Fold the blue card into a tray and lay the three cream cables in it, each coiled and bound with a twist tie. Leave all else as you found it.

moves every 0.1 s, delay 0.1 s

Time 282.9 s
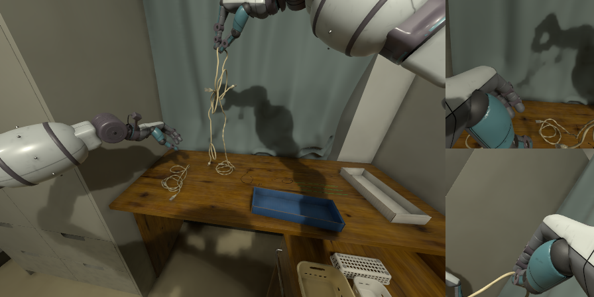C525 R498476400450582529428443540000t520549653i525563655m506561653e599505298 L447569407569570518506520402044t521474653i530410655m506410655e340558283 E514526

R502502495 L519496517503499487500
R501501497 L523498516503499489500
L525500516503499490500
L527501514502499491500
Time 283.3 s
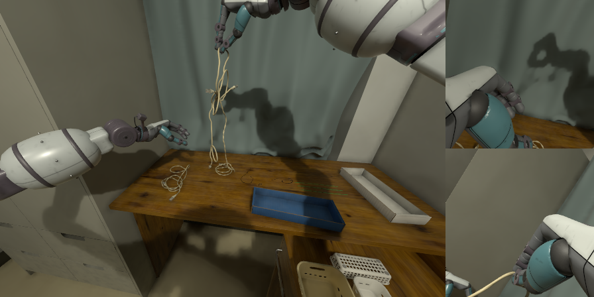C525 R499476397450582528428443540000t520549653i525563655m506561653e602506297 L455566414580556521510522403044t521474653i530410655m506410655e344564289 E514526

L528501514502499491500
L528501515502499491500
L529501515503499491500
L529502514502499492500
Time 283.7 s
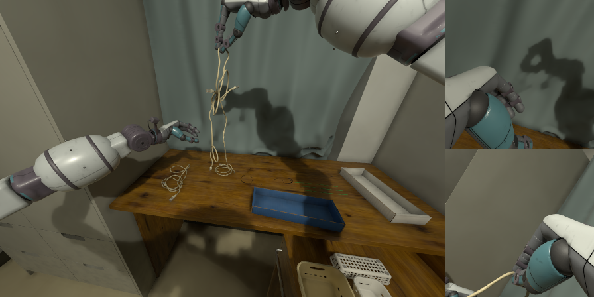C525 R499476397450582528428443540000t520549653i525563655m506561653e602506297 L467566421587544523514523404044t521474653i530410655m506410655e352572297 E514526

L526501513502499492500
L517500509
hold
hold
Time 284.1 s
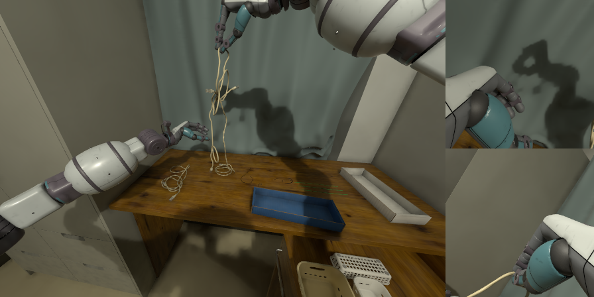C525 R499476397450582528428443540000t520549653i525563655m506561653e602506297 L478566426590535525517524404044t521474653i530410655m506410655e360582303 E514526

R499499498
hold
hold
hold
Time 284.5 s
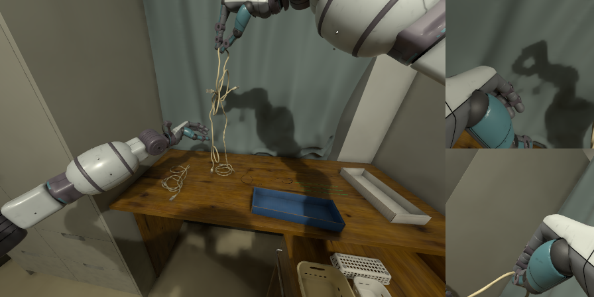C525 R499476397450582528428443540000t520549653i525563655m506561653e602506297 L478566426590535525517524405044t521474653i530410655m506410655e361582303 E514526

L501500500
hold
hold
hold
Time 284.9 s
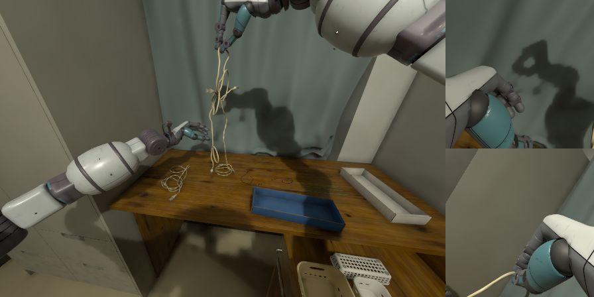C525 R499476397450582528428443540000t520549653i525563655m506561653e602506297 L478566426590535525517524405044t521474653i530410655m506410655e361582303 E514526

hold
hold
hold
hold
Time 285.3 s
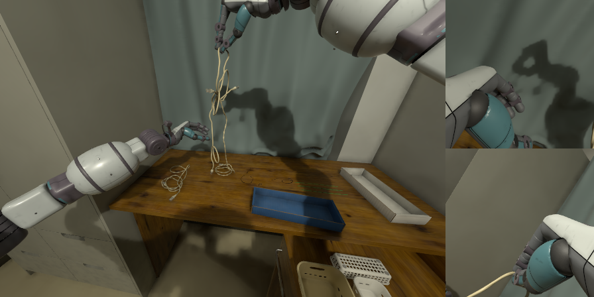C525 R499476397450582528428443540000t520549653i525563655m506561653e602506297 L478566426590535525517524405044t521474653i530410655m506410655e361582303 E514526

hold
hold
L503496495496505498500t500498500i500502500m500501500
L504493490493510496500t500494500i500505500m500505500
